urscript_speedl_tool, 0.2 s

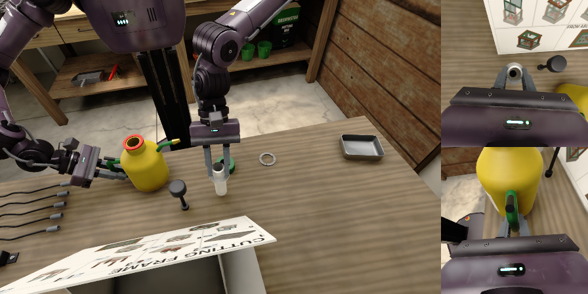R -327 551 380, 78 61 12, 15 0 -99, 16. L -35 465 319, 2 86 -51, -100 0 -3, 30. Base. Camera 1375, -5 76 64, 100 6 0

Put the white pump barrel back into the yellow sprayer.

speedl(in_tool([0.000, 0.000, 0.000, 0.00, 0.00, 0.00]), a=5) # right
rq_move(255) # right
speedl(in_tool([0.090, 0.003, -0.160, 0.00, 0.00, 0.00]), a=5) # left
rq_move(255) # left
set_base([0.000, 0.000, 0.00])
